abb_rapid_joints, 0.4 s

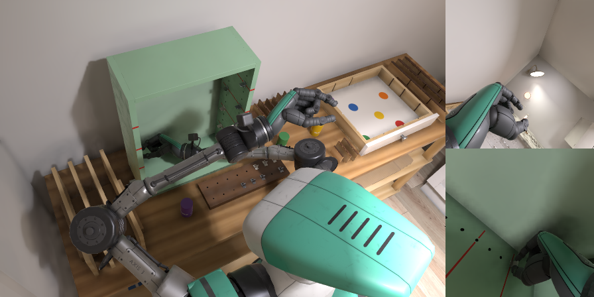R joints 84 16 -98 70 128 9 37, 648 163 111, 4 98 -20, 100 -5 -4, 2, tips 15 33 124, 16 57 126, 6 44 68, -10 41 61, -21 40 55. L joints 113 33 -68 120 103 -3 91, 282 -159 574, -63 -77 11, -76 58 -30, 9, tips 15 -30 124, 15 -65 125, 7 -43 74, -10 -40 66, -22 -39 59. Torso joints 193. Base. Camera -32 327 1126, 47 -34 -81, -46 -88 10
T_ROB_R: MoveAbsJ [84.4,15.6,-97.8,69.8,128.3,9.1,37.0], vmax, fine, tool0;
T_ROB_R: g_MoveTo 1.9;
T_ROB_R: Set_thumb [15.1,33.3,124.3];
T_ROB_R: Set_index [15.9,56.9,125.6];
T_ROB_R: Set_middle [6.5,43.5,68.3];
T_ROB_R: Set_ring [-9.7,41.1,60.9];
T_ROB_R: Set_little [-21.1,40.2,54.8];
T_ROB_L: MoveAbsJ [113.1,32.6,-68.3,119.7,103.4,-2.9,90.5], vmax, fine, tool0;
T_ROB_L: g_MoveTo 9.1;
T_ROB_L: Set_thumb [15.0,-29.6,123.9];
T_ROB_L: Set_index [15.1,-64.5,125.2];
T_ROB_L: Set_middle [6.7,-43.0,74.1];
T_ROB_L: Set_ring [-9.7,-40.4,65.6];
T_ROB_L: Set_little [-21.5,-39.1,59.3];
Set_torso [192.9];
Set_base [0.0,0.0,0.0];

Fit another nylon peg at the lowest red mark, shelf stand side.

T_ROB_R: MoveAbsJ [87.1,14.0,-101.2,69.0,132.0,9.9,36.6], vmax, fine, tool0;
T_ROB_R: g_MoveTo 0.0;
T_ROB_R: Set_thumb [15.3,37.6,123.2];
T_ROB_R: Set_index [16.9,52.8,124.8];
T_ROB_R: Set_middle [6.4,43.4,68.9];
T_ROB_R: Set_ring [-9.9,41.2,61.2];
T_ROB_R: Set_little [-20.7,40.2,54.6];
T_ROB_L: g_MoveTo 9.3;
T_ROB_L: Set_thumb [14.9,-29.4,123.9];
T_ROB_L: Set_index [14.9,-64.4,125.1];
T_ROB_L: Set_middle [6.6,-43.0,74.3];
T_ROB_L: Set_ring [-9.9,-40.9,65.1];
T_ROB_L: Set_little [-21.3,-39.1,59.3];
Set_base [0.1,0.0,0.0];
